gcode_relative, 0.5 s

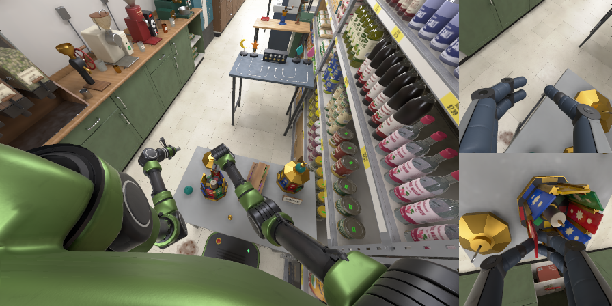R 494 221 165, -20 19 -96, -98 -11 18, 0, tips 0 -7 143, 12 6 146, -12 6 146. L 510 512 211, 51 35 -79, 59 -81 2, 27, tips 0 23 146, 12 -22 147, -12 -21 147. Base. Camera 101 22 1006, 52 15 -84, 27 -96 0

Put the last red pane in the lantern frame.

T1 G91 G1 X-0.4 Y-0.4 Z-10.0
T2 G91 G1 X0.0 Y0.0 Z0.0 A0.0 B0.0 C0.0 S27.5
